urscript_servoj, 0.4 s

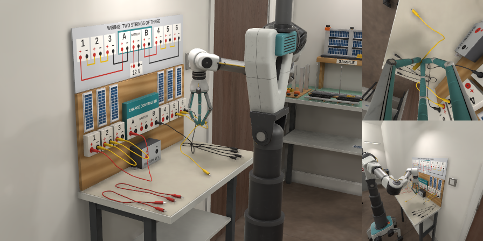R joints 29 58 -38 124 62 -103 52, 453 -334 985, 0 -5 -100, 100 -5 0, 3, tips 0 -11 199, 3 4 199, -6 5 198. Torso joints 513. Base. Camera -625 1631 1631, 49 -83 -27, -86 -51 0
servoj([0.5055, 1.0109, -0.6677, 2.1557, 1.0782, -1.8027, 0.9033])
rq_move(251)
set_thumb([0.000, -0.011, 0.199])
set_index([0.003, 0.004, 0.199])
set_middle([-0.006, 0.005, 0.198])
set_torso([0.513])
set_base([0.000, 0.000, 0.0000])

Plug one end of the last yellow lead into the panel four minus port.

servoj([0.6436, 1.0244, -0.7492, 2.0540, 1.0925, -1.7561, 0.1843])
rq_move(255)
set_thumb([0.000, -0.005, 0.197])
set_index([-0.003, -0.001, 0.196])
set_middle([-0.003, 0.002, 0.196])
set_base([0.000, 0.000, 0.0001])
